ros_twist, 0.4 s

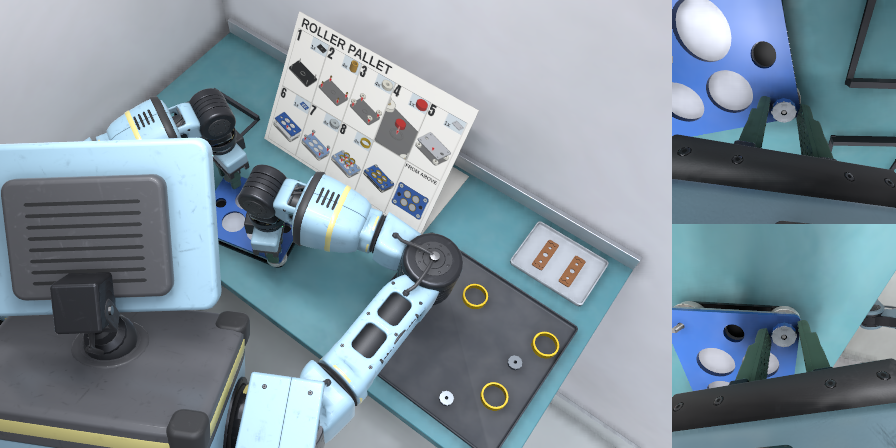R 454 -138 49, 0 0 -100, -100 -1 0, 32. L 608 -12 50, 1 0 -100, 66 75 1, 32. Base. Camera -142 -366 1231, 49 9 -87, 14 -99 -2

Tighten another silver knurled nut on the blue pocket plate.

right_twist: {linear: {x: 0.000, y: 0.000, z: 0.000}, angular: {x: 0.00, y: 0.00, z: 1.67}}
right_gripper: {position: 0.032}
left_twist: {linear: {x: 0.000, y: 0.000, z: -0.001}, angular: {x: -0.03, y: 0.02, z: 1.41}}
left_gripper: {position: 0.032}
cmd_vel: {linear: {x: 0.000, y: 0.000}, angular: {z: 0.000}}
